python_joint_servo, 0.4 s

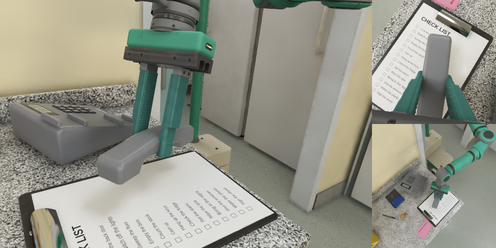R joints 23 90 90 78 104 75 -36, 468 -668 83, 19 -28 -94, -91 -41 -6, 39. Camera 813 -842 283, -76 52 -39, 54 84 6
arm.servo_j([0.394, 1.576, 1.578, 1.357, 1.812, 1.317, -0.627])
arm.gripper.move(0.039)

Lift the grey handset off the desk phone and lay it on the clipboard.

arm.servo_j([0.407, 1.528, 1.615, 1.242, 1.825, 1.277, -0.545])
arm.gripper.move(0.000)
